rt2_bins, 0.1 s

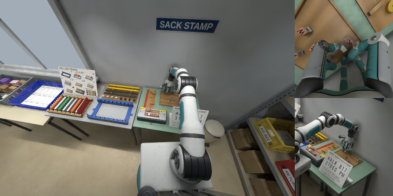R 750 -57 53, -8 12 -99, 95 -30 -11, 29, tips 0 -27 146, 26 -9 109, 12 16 147, -12 17 147, -26 -8 108. Base. Camera 20 184 851, 62 -2 -78, -3 -100 0

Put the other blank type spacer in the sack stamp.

0 128 128 125 124 127 128 208 128 128 128 128 128 128 128 128 128 128 128 128 128 128 128 128 128 128
